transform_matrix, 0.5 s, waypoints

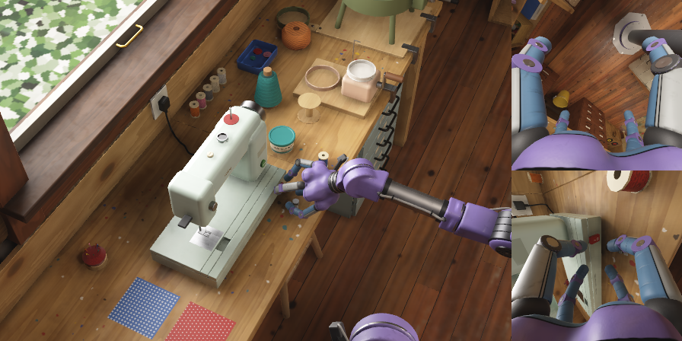R 740 -418 63, 75 -10 -65, -36 77 -53, 57, tips 0 -38 179, 40 0 179, 0 38 179, -38 0 179. L 329 363 553, 0 0 -100, 0 -100 0, 195, tips 0 110 179, 110 0 179, 0 -110 179, -110 0 179. Camera 302 776 1629, 27 -60 -76, -92 -38 -3
right matrix: -0.556 -0.359 0.750 0.740 -0.635 0.765 -0.104 -0.418 -0.536 -0.534 -0.653 0.063; gripper: 0.057; thumb: 0.000 -0.038 0.179; index: 0.040 0.000 0.179; middle: 0.000 0.038 0.179; ring: -0.038 0.000 0.179
left matrix: 1.000 0.000 0.000 0.329 0.000 -1.000 0.000 0.363 0.000 0.000 -1.000 0.553; gripper: 0.195; thumb: 0.000 0.110 0.179; index: 0.110 0.000 0.179; middle: 0.000 -0.110 0.179; ring: -0.110 0.000 0.179

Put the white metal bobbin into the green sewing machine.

right matrix: -0.695 -0.343 0.632 0.736 -0.553 0.817 -0.164 -0.430 -0.460 -0.463 -0.758 0.054; gripper: 0.047; thumb: 0.000 -0.033 0.178; index: 0.032 0.000 0.177; middle: 0.000 0.032 0.177; ring: -0.031 0.000 0.178
